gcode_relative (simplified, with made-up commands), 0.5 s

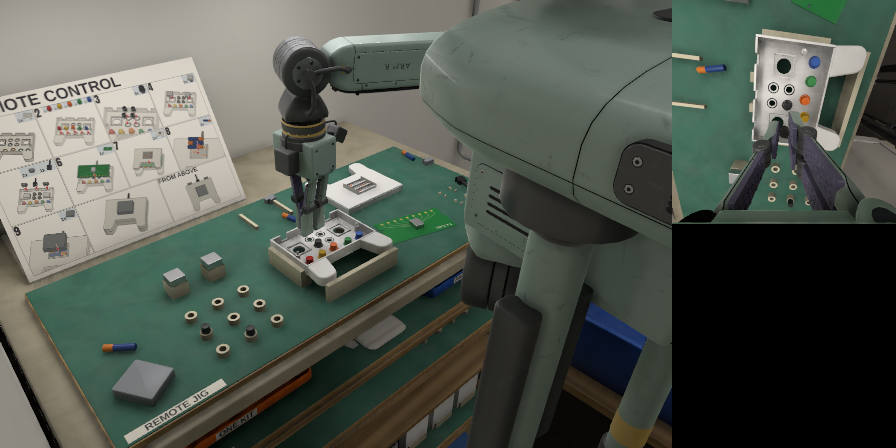R 567 85 97, 1 1 -100, -96 -27 -1, 11. Base. Camera -83 432 551, 72 -44 -53, -53 -85 -1

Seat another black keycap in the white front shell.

G91 G1 X4.6 Y-41.2 Z-20.9 A-0.4 B0.4 C-5.9 S8.2
